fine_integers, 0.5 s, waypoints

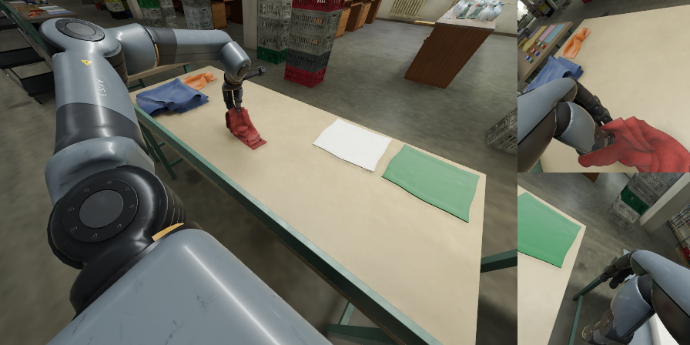R 529 -364 1000, 0 0 -100, 94 -33 0, 70, tips 17 4 123, 27 90 125, 6 90 124, -16 90 121. L 586 537 928, -2 -6 -100, -44 -90 6, 5, tips 17 -34 124, 24 -56 125, 6 -55 125, -13 -49 121. Base. Head 38 50. Camera 111 48 1311, 51 40 -77, 62 -79 0
52903,-36443,100017,-25642,-18139,44,6987,1688,357,12317,2749,8974,12457,560,9015,12422,-1648,9033,12124,58564,53707,92817,29991,-6921,-138,480,1650,-3439,12413,2429,-5612,12507,560,-5528,12462,-1275,-4916,12132,0,0,0,6647,8729

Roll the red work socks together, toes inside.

52925,-36475,99993,-25639,-18136,42,7001,1697,354,12318,2722,9025,12449,560,9034,12424,-1623,9055,12124,58460,51234,89274,30060,-5705,-163,84,1671,-3695,12356,2433,-5477,12422,560,-5395,12403,-1283,-4905,12131,-1,0,1,6643,8730
